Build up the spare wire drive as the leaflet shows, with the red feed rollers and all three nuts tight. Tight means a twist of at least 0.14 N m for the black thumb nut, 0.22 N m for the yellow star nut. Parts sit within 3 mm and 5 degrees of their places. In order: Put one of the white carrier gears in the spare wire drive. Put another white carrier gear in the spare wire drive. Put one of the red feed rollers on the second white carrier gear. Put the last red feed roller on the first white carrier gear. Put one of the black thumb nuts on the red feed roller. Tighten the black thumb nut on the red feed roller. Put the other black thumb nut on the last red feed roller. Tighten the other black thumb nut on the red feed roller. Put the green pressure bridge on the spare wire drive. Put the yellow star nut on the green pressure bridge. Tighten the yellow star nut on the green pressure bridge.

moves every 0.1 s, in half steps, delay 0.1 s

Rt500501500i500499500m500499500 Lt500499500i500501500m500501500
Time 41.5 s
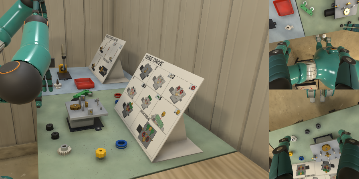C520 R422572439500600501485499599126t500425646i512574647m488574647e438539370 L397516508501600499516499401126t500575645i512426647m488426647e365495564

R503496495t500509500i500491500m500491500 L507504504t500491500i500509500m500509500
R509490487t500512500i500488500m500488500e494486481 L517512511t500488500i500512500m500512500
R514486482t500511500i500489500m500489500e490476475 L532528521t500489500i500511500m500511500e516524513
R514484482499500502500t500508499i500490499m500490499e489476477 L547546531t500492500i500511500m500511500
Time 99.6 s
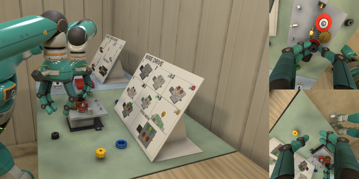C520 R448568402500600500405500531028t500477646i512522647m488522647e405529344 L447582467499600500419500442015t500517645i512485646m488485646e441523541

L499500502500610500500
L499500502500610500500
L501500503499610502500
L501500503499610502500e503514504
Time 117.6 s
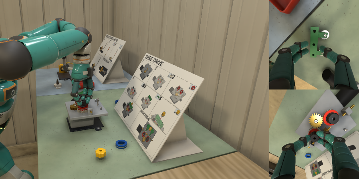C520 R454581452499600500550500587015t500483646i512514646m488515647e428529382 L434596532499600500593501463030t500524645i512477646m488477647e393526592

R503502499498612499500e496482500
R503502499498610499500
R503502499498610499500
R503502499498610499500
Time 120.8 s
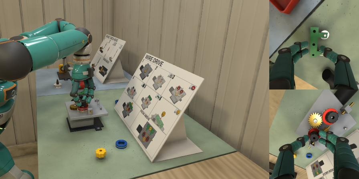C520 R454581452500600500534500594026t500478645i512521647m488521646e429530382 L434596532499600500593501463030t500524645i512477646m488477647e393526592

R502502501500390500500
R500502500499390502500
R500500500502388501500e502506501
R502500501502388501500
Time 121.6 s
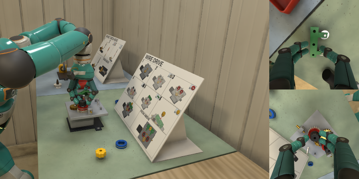C520 R454581452500600500402500521026t500478645i512521647m488521646e430535383 L434596532499600500593501463030t500524645i512477646m488477647e393525592

R500500500502398501500
R500500500500436500500
hold
hold
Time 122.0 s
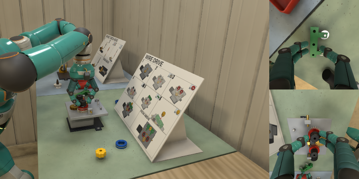C520 R454581452500600500412500453026t500478645i512521647m488521646e430537383 L434596532499600500593501463030t500524645i512477646m488477647e393526592

R500500500500500500500
hold
Rt500504500i500496500m500497500
R500500500500504500500t500505500i500495500m500496500
R500500500500510500500t500505500i500495500
R500500500500522500500t500505500i500495500m500496500
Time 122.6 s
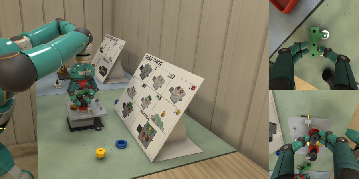C520 R454581452500600500412500453021t500480645i512518647m488519646e430537383 L434596532499600500593501463030t500524645i512477646m488477647e393526592

R501500498500536500500t500501500i500499500m500501500
R501500498500566500500t500505498i500497499m500497499e497490496
R500500500498594499500t500508497i500495498m500494498
R500500500498608499500t500508497i500495498
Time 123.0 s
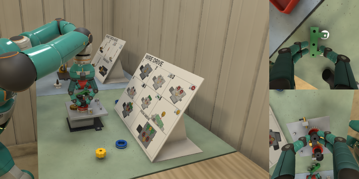C520 R454581452499600500402499482018t500482646i512516647m488518646e430536382 L434596532499600500593501463030t500524645i512477646m488477647e393526592

R500500500500610500500t500509497i500494498m500493498e497488496
R500500500501610498500i500493498
R500500500498610499500t500510496m500492497
R500500500498610499500t500511495i500492497
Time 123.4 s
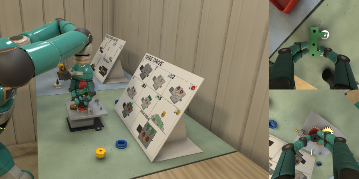C520 R454581451500600500420500560016t500483645i512515646m488517646e429534382 L434596532499600500593501463030t500524645i512477646m488477647e393525592

R500500500498610499500t500512495i500491497m500491497e496484498
R502500501501610498500
R502500501501610498500
R502500501498610499500e497486501
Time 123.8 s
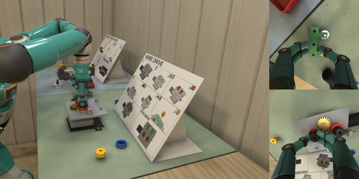C520 R454581451500600500491500600015t500484645i512515646m488516646e429531382 L434596532499600500593501463030t500524645i512477646m488477647e393525592

R502500501498610499500
R502500501498610499500
R502500501500610500500e497486501
R503500499501610498500
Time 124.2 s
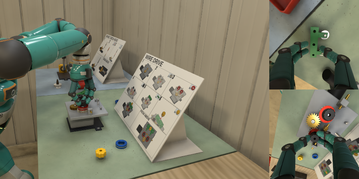C520 R454581452499600500568500574015t500483645i512515646m488516646e428529382 L434596532499600500593501463030t500524645i512477646m488477647e393526592

R503500499499610497500
R503500499498610499500e497480505
R503500499498610499500
R503500499498610499500
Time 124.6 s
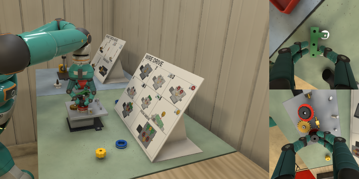C520 R454581452500600500600500499015t500483645i512515646m488516646e427525382 L434596532499600500593501463030t500524645i512477646m488477647e393526592

R503500499500610500500e495482502
R504500497500610500500
R504500497498610499500
R504502497498612499500e492476503
